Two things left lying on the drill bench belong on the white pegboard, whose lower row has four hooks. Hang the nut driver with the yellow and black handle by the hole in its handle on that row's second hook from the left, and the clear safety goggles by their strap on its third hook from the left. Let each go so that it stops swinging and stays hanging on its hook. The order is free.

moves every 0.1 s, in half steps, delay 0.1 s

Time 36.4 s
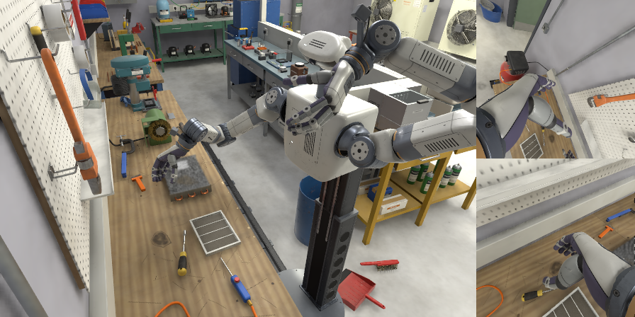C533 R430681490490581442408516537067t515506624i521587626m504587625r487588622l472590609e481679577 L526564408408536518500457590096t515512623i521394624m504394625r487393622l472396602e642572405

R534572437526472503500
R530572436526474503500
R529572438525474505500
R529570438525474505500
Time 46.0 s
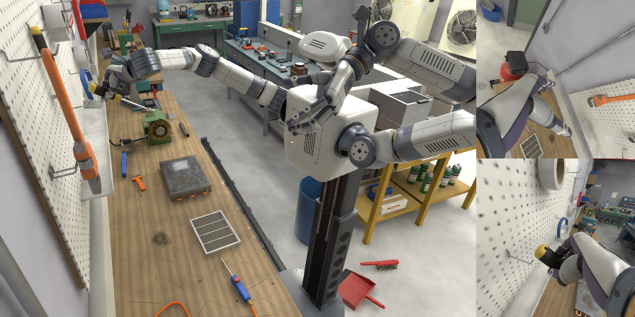C533 R390594499440580497458472586022t513526623i517564625m504563625r487560622l473560608e467583550 L526564408408536518500457590096t515512623i521394624m504394625r487393622l472396602e642572405

R498504496511498497500i501474489
R496504495514498496500t505542481i495479492m500489495l499499500
R495504493515498497500i494482493
R495504493515498497500
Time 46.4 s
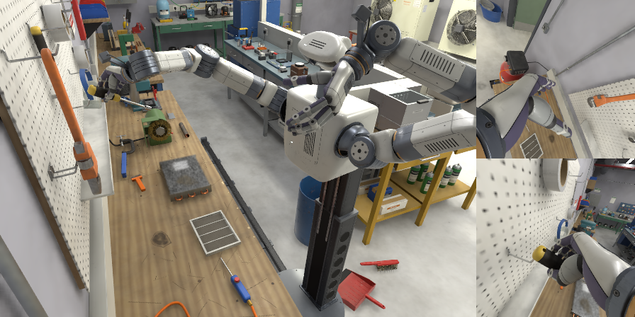C533 R389594498441581502457467584022t513526624i524563625m504563625r488561622l473561609e467583547 L526564408408536518500457590096t515512623i521394624m504394625r487393622l472396602e642572405

R496504495513498498500t506541481i497477490l500498500
R499502497507500500500
R501502498
Ri498475489
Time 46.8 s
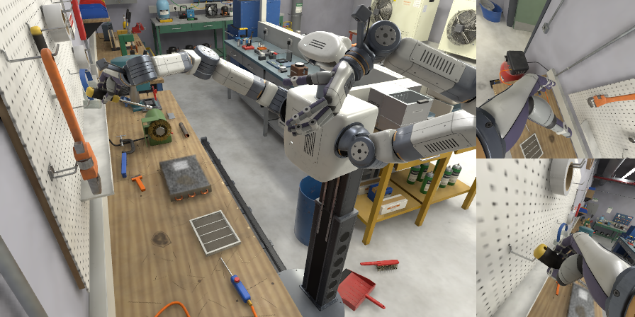C533 R388595497442581508456461581022t515527623i522565626m504563625r487560622l473559609e467583545 L526564408408536518500457590096t515512623i521394624m504394625r487393622l472396602e642572405

hold
hold
Ri493478491
hold
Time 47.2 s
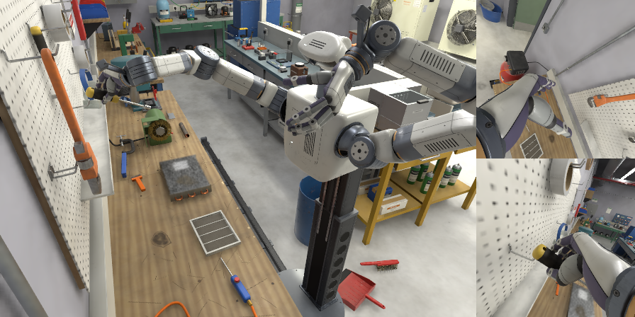C533 R388595497442581508456461581022t516526624i528562625m504562625r488560622l474560609e467583545 L526564408408536518500457590096t515512623i521394624m504394625r487393622l472396602e642572405

R502498501
Ri496476490
R501498503
hold
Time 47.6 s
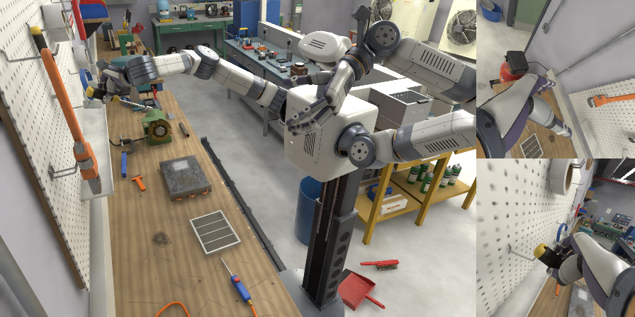C533 R388595498442581508456461581022t516527623i521565625m503563625r487559622l473559609e467583545 L526564408408536518500457590096t515512623i521394624m504394625r487393622l472396602e642572405

Rt503540482i499474489
hold
R501504498503498499500
R499508497505498499500i505472488
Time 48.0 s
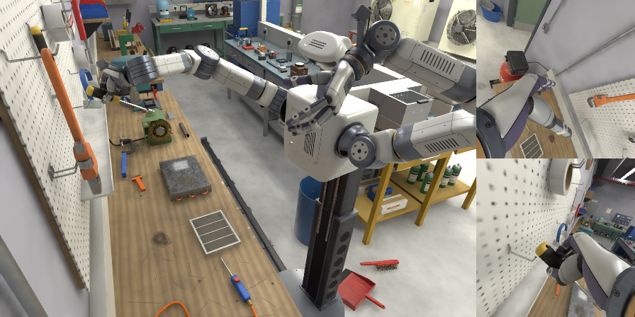C533 R388595498442581508456461581022t517527623i515565625m503562625r488557621l473559609e467583545 L526564408408536518500457590096t515512623i521394624m504394625r487393622l472396602e642572405

R498510496505498499500
R497510498505498499500
R497510498t501540482i502472488
R497508498
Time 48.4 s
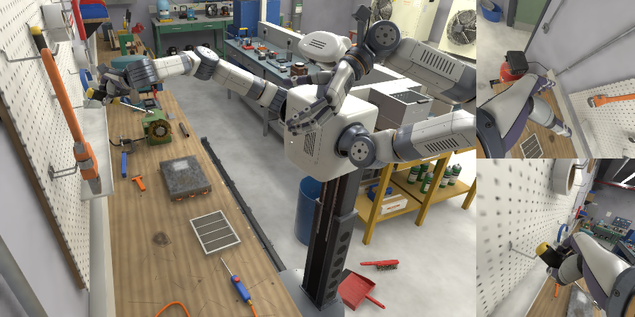C533 R388597497442581510454458578022t517527623i519565625m503562625r488558621l473559609e466584545 L526564408408536518500457590096t515512623i521394624m504394625r487393622l472396602e642572405

R495508497
R497508498
R496510500
R496510500t500539482i504471488
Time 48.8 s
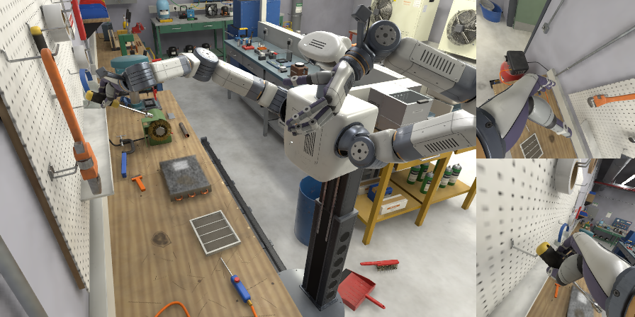C533 R387599497442581510454458578022t517527623i516565625m503562625r488557621l473559609e466585544 L526564408408536518500457590096t515512623i521394624m504394625r487393622l472396602e642572405

R496510500
R497508498499500502500
R497508498
R497508498499500502500
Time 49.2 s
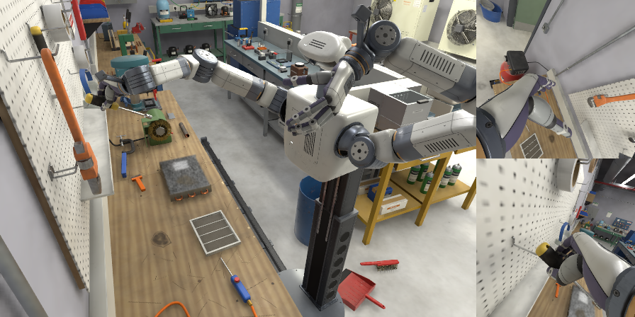C533 R386601497442581510455458578022t515527623i518565625m503563625r487558621l473559609e465586544 L526564408408536518500457590096t515512623i521394624m504394625r487393622l472396602e642572405

R497508498498500503500
R497508498499500506500
R497508498499500506500t500539482i502472488r500496498
R498508499498500508500
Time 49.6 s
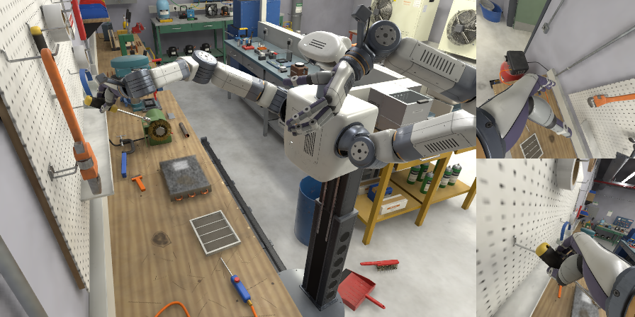C533 R385603496439579509456457579022t515527623i518565625m503563625r487558621l473559609e464587545 L526564408408536518500457590096t515512623i521394624m504394625r487393622l472396602e642572405

R498506499496500507500
R500500500500500500500t500539483i499473489
R503498499
R504498498
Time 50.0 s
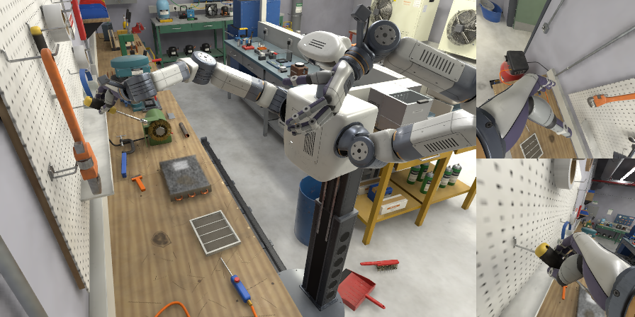C533 R384604496437577508457457580022t514528623i518565625m504563625r487560621l473559609e464588545 L526564408408536518500457590096t515512623i521394624m504394625r487393622l472396602e642572405

Ri502471488
hold
hold
Ri496475490m501487494
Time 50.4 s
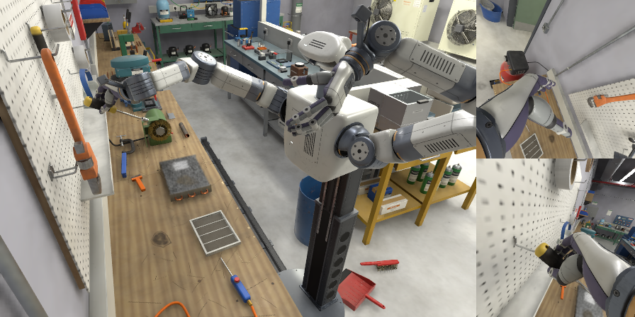C533 R384604497437577508458457580022t514527623i525565626m504564625r487561622l473559609e464588545 L526564408408536518500457590096t515512623i521394624m504394625r487393622l472396602e642572405

R503502490502500501500i495477491
R503502490502500504500
R502504492502500504500t501539483i497475490
R500504493502500504500
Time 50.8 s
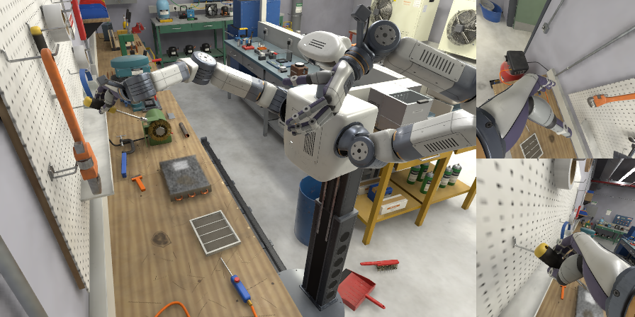C533 R384604496436576509459456580022t514528623i524565626m504564625r487561622l473559609e464588545 L526564408408536518500457590096t515512623i521394624m504394625r487393622l472396602e642572405

hold
hold
hold
R501502494502498501500t500520494i498486496m500493498r500497499
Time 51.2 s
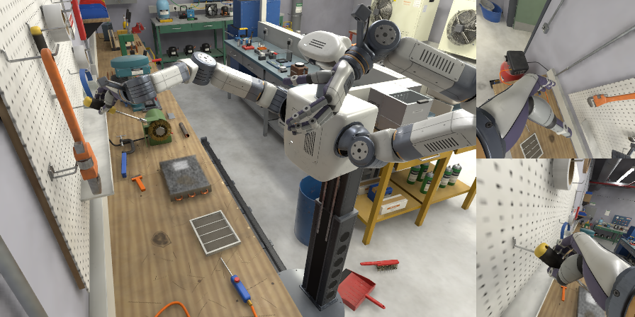C533 R384604496435575509460456580022t515528623i524565626m504564625r487561622l473559609e464588544 L526564409408536518500457590096t515512623i521394624m504394625r487393622l472396602e642572405

Rt499500500i500499500m500499500r500500501l500501500
R502500492t500498500i500502500m500502500r500502500l500502500
R503498495t499496500i501503500m500504500r500504500l500505500
R503496495t499491500i500509499m500510499r500513499l500514501
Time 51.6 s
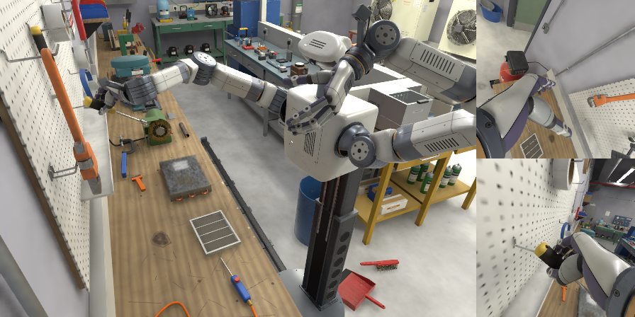C533 R384604496435575509460455580027t515526624i524568626m504566626r487562622l473561609e464588544 L526564408408536518500457590096t515512623i521394624m504394625r487393622l472396602e642572405

Rt499478500i500522498m500522499r501520500l498524501
R503496499t500480500i497520498m500519499r501517500l499521501
R503496502t500488500i497511499m500512500r501514500l500513499
R504496500t501498500i498501500r500508500l501505499
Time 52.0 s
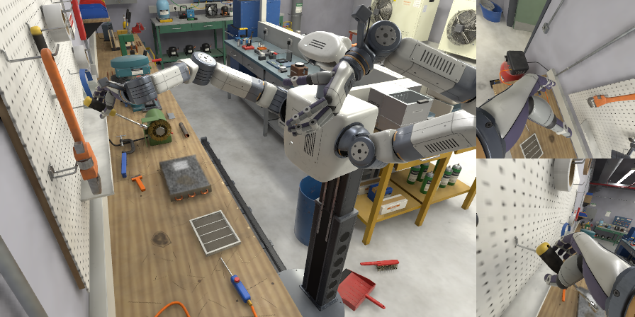C533 R385603495435575509459455579067t515506624i523589625m504586625r487581622l472585610e464588544 L526564408408536518500457590096t515512623i521394624m504394625r487393622l472396602e642572405

R505494499l500504499
R511488497
R518478497
R533464496
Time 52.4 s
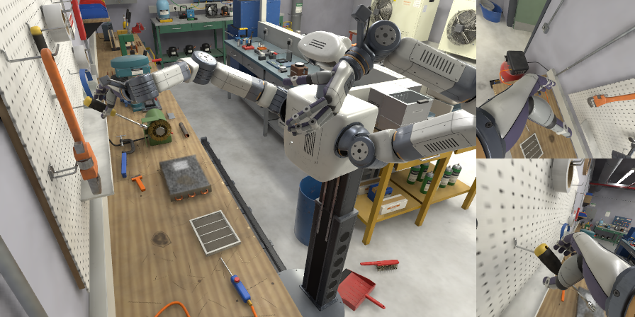C533 R387601495435575509459455579067t515506624i521588625m504587625r487588622l472590609e465587545 L526564408408536518500457590096t515512623i521394624m504394625r487393622l472396602e642572405

R544454496498500503500
R555452497495500513500
R559456502490502524500e517466526
R555462504490502529500e523458527
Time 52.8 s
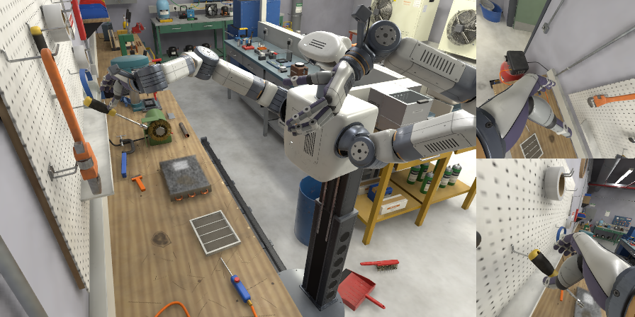C533 R396592494430571507462454581067t515506624i521588625m504587625r487588622l472590609e467581548 L526564408408536518500457590096t515512623i521394624m504394625r487393622l472396602e642572405

R548470505490500524500e525460521
R534480501493500517500e520472514
R521488500496500511500e513482505
Re508490502
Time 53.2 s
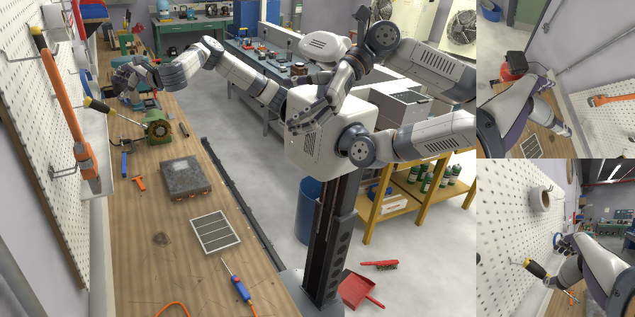C533 R405586495419559503470454584067t515506624i521588625m504587625r487588622l472590609e472575552 L526564408408536518500457590096t515512623i521394624m504394625r487393622l472396602e642572405

hold
hold
hold
hold
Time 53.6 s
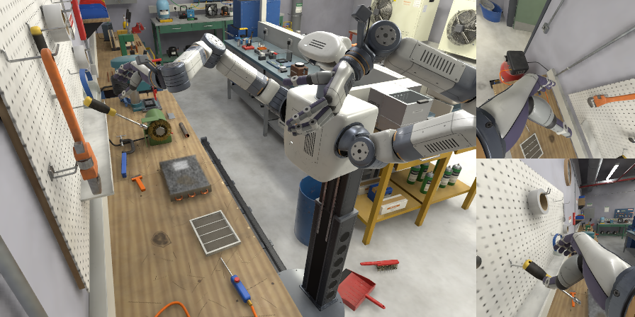C533 R405586495418558503471454584067t515506624i521588625m504587625r487588622l472590609e472574552 L526564408408536518500457590096t515512623i521394624m504394625r487393622l472396602e642572405

hold
hold
R500500500
hold
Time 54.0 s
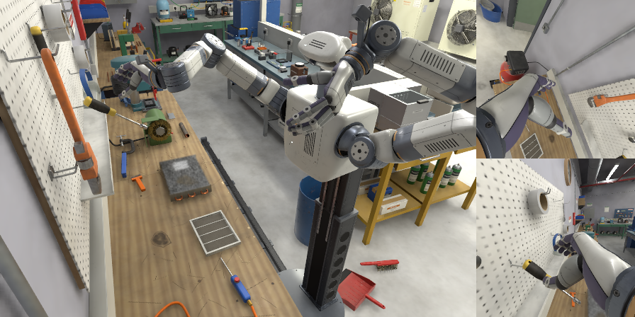C533 R405586495418558503471454584067t515506624i521588625m504587625r487588622l472590609e472574552 L526564408408536518500457590096t515512623i521394624m504394625r487393622l472396602e642572405

hold
hold
hold
hold
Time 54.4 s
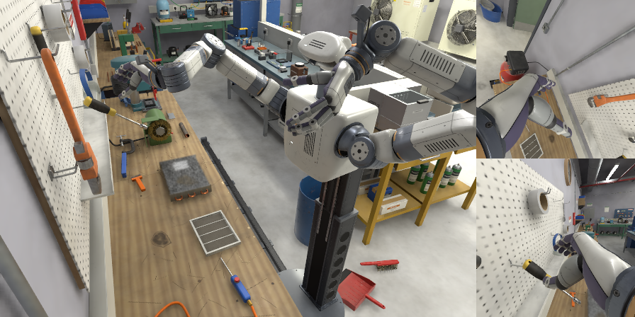C533 R405586495419558503471454584067t515506624i521588625m504587625r487588622l472590609e472574552 L526564408408536518500457590096t515512623i521394624m504394625r487393622l472396602e642572405

done
